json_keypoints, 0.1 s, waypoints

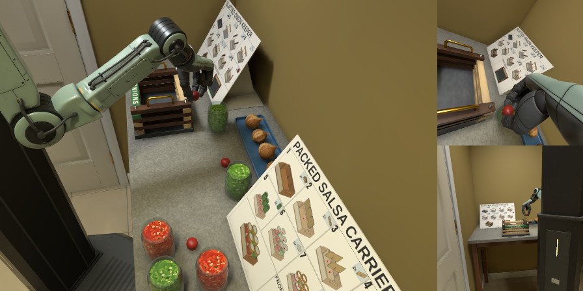R 284 421 167, 1 0 -100, 11 99 0, 19, tips 19 36 148, 31 74 150, 8 74 149, -13 52 67. Base. Camera 674 -303 711, -28 68 -68, 91 40 2
{"arm": {"points": [282.7, 420.6, 286.7, 282.2, 401.5, 166.6, 286.4, 440.2, 166.8], "thumb": [19.4, 36.3, 148.1], "index": [30.8, 74.5, 149.6], "middle": [7.8, 74.2, 149.2], "ring": [-13.4, 52.2, 67.3]}, "base": [0.0, 0.0, 0.000]}

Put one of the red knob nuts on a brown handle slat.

{"arm": {"points": [246.7, 431.4, 282.7, 246.6, 419.1, 162.8, 247.8, 442.2, 162.6], "thumb": [21.3, 53.5, 143.2], "index": [29.3, 65.6, 146.7], "middle": [7.6, 66.9, 146.2], "ring": [-13.3, 51.1, 67.9]}, "base": [0.8, 0.0, 0.000]}
